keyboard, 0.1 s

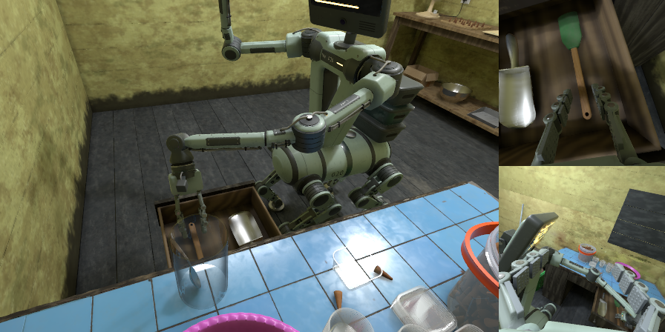R 60 70 1001, 64 7 -76, -76 -5 -65, 116. L -124 632 513, 17 87 -46, -94 0 -35, 41. Camera 673, 3 62 79, 100 -5 0

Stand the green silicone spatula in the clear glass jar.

L> a1 f4
